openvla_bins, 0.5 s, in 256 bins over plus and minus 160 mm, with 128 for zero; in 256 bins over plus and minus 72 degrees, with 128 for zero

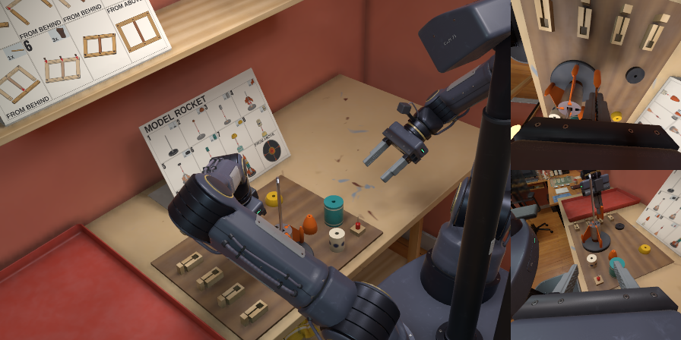R 304 -3 1557, -72 69 7, -43 -52 74, 66. L -14 139 1513, 21 61 76, -75 -40 52, 2. Base. Camera 1167, -8 -79 -61

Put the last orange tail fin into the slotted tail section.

128 128 128 128 128 128 154 137 112 135 133 175 167 0 128 128 128
